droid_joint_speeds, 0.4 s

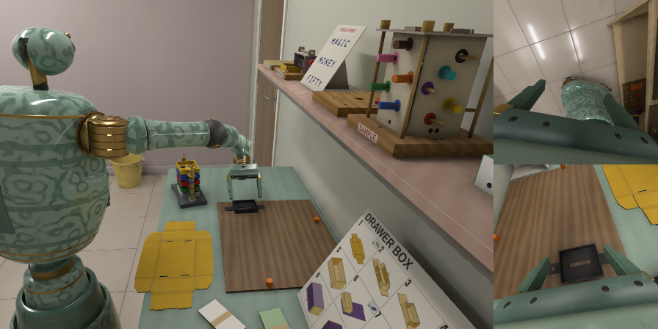R joints 94 37 -121 49 140 -131 25, 475 -479 864, -60 -39 -70, -54 84 0, 100. L joints 7 -3 -9 111 51 -142 63, 371 179 725, 0 0 -100, 0 -100 0, 110. Torso joints 297. Base. Camera -586 -897 1482, 85 34 -40, 38 -92 4

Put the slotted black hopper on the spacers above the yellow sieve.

[-0.05, -0.03, 0.02, -0.07, -0.02, 0.02, -0.04, 0.12, 0.00, 0.00, 0.00, 0.00, 0.00, 0.00, 0.00, 0.00, 0.000, 0.000, 0.000, 0.000]
